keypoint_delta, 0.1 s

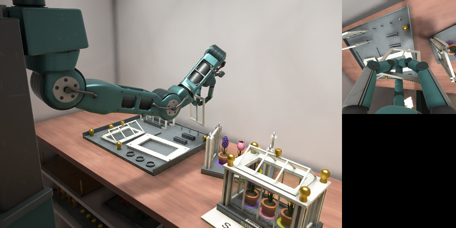R 122 350 1131, -15 97 21, 5 22 -97, 3, tips 0 -9 150, 7 4 151, -12 7 153. Base. Camera 573, 1 34 94, 100 -2 0

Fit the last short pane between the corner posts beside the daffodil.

R528462469510501499505499508t500505497i490494494m514492492 B500500500
